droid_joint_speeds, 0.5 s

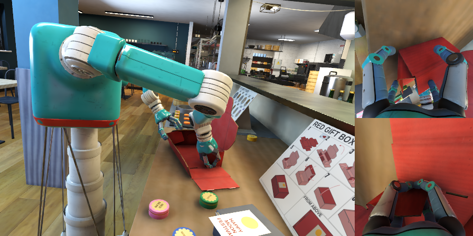R joints 73 38 -95 95 52 -61 -47, 496 -143 774, 37 0 -93, -65 72 -26, 1, tips 0 -7 121, 7 0 121, 0 7 122, -7 0 122. L joints 67 51 -98 127 14 -51 -15, 390 101 826, 50 -44 -75, 70 71 5, 104, tips 0 58 123, 55 0 123, 0 -59 123, -57 0 123. Torso joints 446. Base. Camera 87 -877 1180, 30 92 -26, 95 -29 10

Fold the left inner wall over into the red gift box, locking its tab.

[0.00, 0.00, 0.00, 0.00, 0.00, 0.00, 0.00, 1.00, 0.000, 0.000, 0.000, 0.000, 0.000, 0.000, 0.000, 0.000, 0.000, 0.000, 0.000, 0.000, 0.06, -0.13, 0.03, -0.11, 0.10, -0.02, -0.01, 0.22, 0.000, -0.011, 0.000, -0.014, 0.000, 0.000, 0.000, 0.000, 0.000, 0.016, 0.000, 0.000, 0.000, 0.000, 0.000, 0.000]
